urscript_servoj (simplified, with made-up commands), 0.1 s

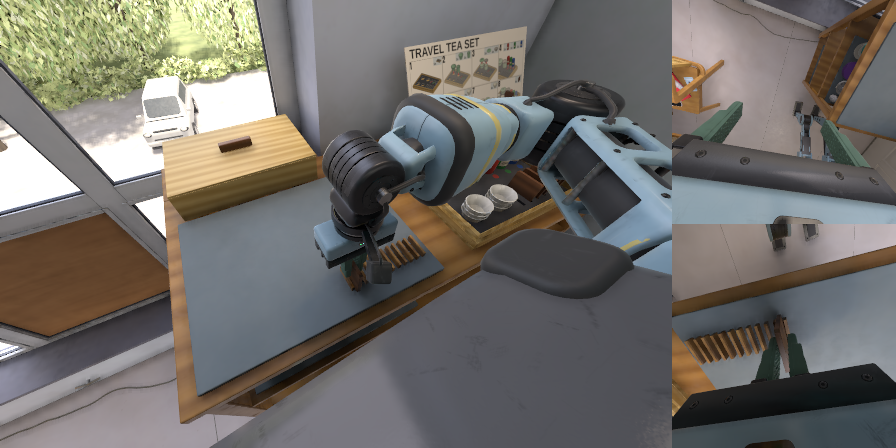R joints 117 47 -88 134 -92 91 90, 364 -168 62, 0 0 -100, 5 100 0, 12. L joints 9 126 37 101 125 -94 30, 445 380 293, 0 0 -100, 0 -100 0, 110. Torso joints 366. Base. Head -30 51. Camera 195 -38 441, 55 -32 -78, -50 -87 0
right: servoj([2.0370, 0.8178, -1.5314, 2.3452, -1.6008, 1.5939, 1.5762])
right: rq_move(227)
left: servoj([0.1594, 2.1920, 0.6493, 1.7611, 2.1765, -1.6396, 0.5240])
left: rq_move(0)
set_torso([0.366])
set_base([0.000, 0.000, 0.0000])
set_head([-0.5231, 0.8869])

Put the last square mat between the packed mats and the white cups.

right: servoj([2.0360, 0.8198, -1.5304, 2.3461, -1.6023, 1.5917, 1.5750])
right: rq_move(254)
set_base([0.000, 0.000, -0.0002])
